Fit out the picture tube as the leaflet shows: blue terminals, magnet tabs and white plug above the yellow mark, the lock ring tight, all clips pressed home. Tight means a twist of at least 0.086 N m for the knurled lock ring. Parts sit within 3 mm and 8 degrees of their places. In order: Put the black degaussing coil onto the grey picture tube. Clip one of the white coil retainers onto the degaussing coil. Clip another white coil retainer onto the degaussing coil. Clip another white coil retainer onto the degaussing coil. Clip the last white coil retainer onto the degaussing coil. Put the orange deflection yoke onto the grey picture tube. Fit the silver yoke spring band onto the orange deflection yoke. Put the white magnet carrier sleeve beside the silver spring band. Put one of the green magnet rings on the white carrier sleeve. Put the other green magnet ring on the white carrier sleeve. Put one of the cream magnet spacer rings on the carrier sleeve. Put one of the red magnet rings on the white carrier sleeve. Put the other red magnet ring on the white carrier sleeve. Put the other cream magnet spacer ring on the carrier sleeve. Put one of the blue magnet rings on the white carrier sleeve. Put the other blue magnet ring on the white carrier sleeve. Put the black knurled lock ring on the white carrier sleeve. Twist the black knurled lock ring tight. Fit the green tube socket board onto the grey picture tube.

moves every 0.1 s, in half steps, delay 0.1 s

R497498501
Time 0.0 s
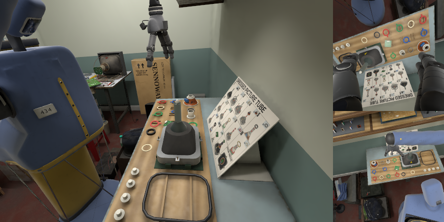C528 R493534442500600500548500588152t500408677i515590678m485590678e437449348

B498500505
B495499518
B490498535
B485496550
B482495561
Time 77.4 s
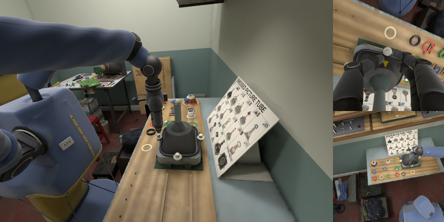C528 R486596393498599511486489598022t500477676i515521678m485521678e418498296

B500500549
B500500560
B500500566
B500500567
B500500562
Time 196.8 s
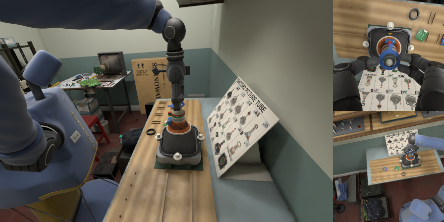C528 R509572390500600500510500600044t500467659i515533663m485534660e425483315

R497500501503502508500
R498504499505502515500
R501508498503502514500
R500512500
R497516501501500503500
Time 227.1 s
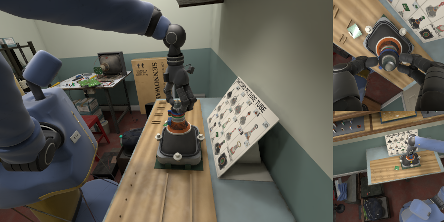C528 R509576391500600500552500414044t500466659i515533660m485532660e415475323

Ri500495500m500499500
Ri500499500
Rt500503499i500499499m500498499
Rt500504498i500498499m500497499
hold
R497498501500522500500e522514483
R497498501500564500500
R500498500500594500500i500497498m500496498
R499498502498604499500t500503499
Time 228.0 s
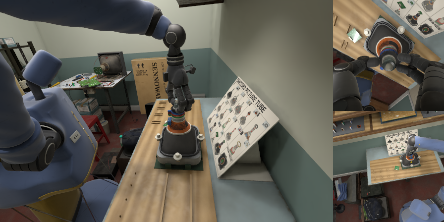C528 R509576391500600500533500406040t500468658i515531660m485531660e418478320

R499498502498604499500i500497499
R499498502500602500500t500504499
R499498502499600502500t500505499i500496499m500495499e526522485
R497498501499600502500
R499498502498600499500e522518489
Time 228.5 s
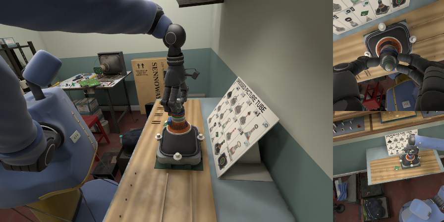C528 R509576391500600501444500417040t500468658i515530660m485531660e426484314

R497498501500600500500
R497498501499600502500
R497500501499600502500e524518490
R497500501497600501500
R497498501498600499500e519518491
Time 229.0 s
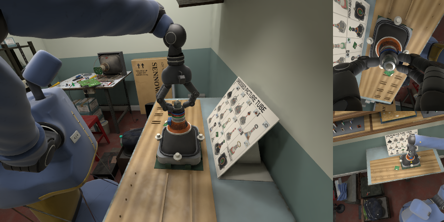C528 R509576390500600500400500495040t500469658i515531660m485531661e431489311

R497500501500600500500
R497500501500598500500e517518490
R497500501499598502500e513512495
R497498503499596502500e508506497
R497498503500596500500e505504498
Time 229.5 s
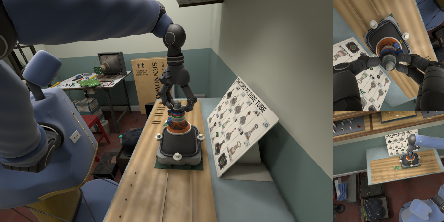C528 R509576390500600500435500576040t500469658i515531660m485531661e435492308

R497500503500596500500e503504497
R498500504500594500500e503504499
R498500504500594500500e503504499
R499500502500596500500e503504497
R499498502500596500500e503504497
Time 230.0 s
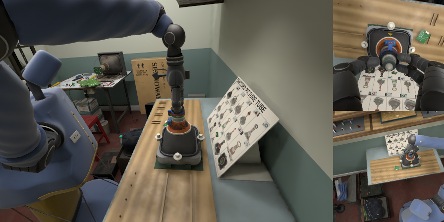C528 R509576390500600500516500599040t500468658i515530660m485531661e435492308

R499500502500596500500e503504497
R499500502500596500500e503504497
R499500502500596500500e503504497
R499500502500594500500e504504495
R497500501500594500500e504504495
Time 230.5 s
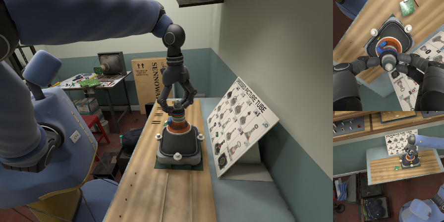C528 R508576390500600500586500551040t500468659i515530660m485530661e435492308

R497500501500574500500
R497498501500538500500e502504496
Rt500505499i500496498m500495497
hold
Rt500504499
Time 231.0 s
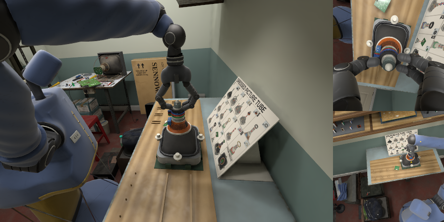C528 R508576391500600500600500501040t500468659i515530660m485530661e435492308

Rt500502500i500498499m500498499
Rt500501500i500500501m500500501e493494501
R497496501t500498500i500502500m500502500
Rt500497500i500503500m500503500
Rt500496501i500504500m500504500
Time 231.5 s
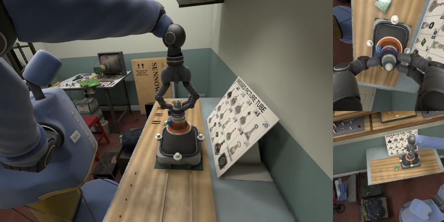C528 R508576391499600500600501502041t500467659i515531661m485531661e434491309

Rt500497500
hold
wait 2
R498496504
hold
hold
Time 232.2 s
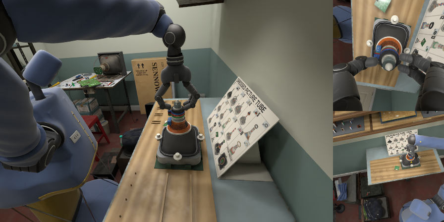C528 R508576391500600500600500502048t500464659i515534661m485535661e434491309

hold
R497500501500458500500e468472515
R498500499501418498500e457462521
R496496500501404498500
R498498499500410500500
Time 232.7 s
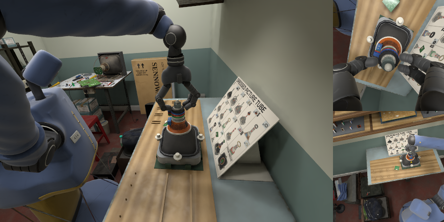C528 R509576391500600500595500530048t500464659i515534661m485535661e429486312

R500500500500410500500
R499498502500406500500
R497496501500402500500
R497496503501398498500e483486510
R497496501501396498500
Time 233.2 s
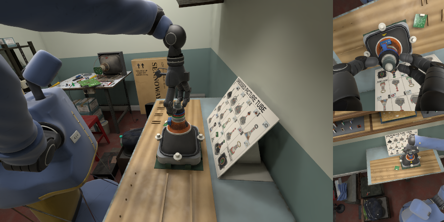C528 R509576390500600500539500592048t500464659i515534661m485535661e425483315

R497496501500396500500e478482517
R499498502500398500500
R499498502500398500500e477480523
R499498502500398500500
R497496501501400498500
